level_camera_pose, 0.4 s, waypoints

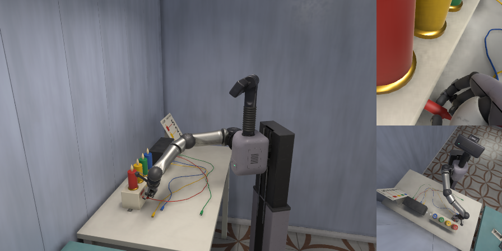R -234 838 1311, -48 86 -18, 29 34 89, 6, tips 10 27 89, 15 52 92, 6 37 53, -9 36 47. Base. Camera 881, 0 31 95, 100 1 0
R441709578452586482529534589006t500500500i500500500m500500500r500500500 B500500500

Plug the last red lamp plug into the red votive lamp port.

R448699576453586478516532593014t503494502i499506500m500499508r500498508
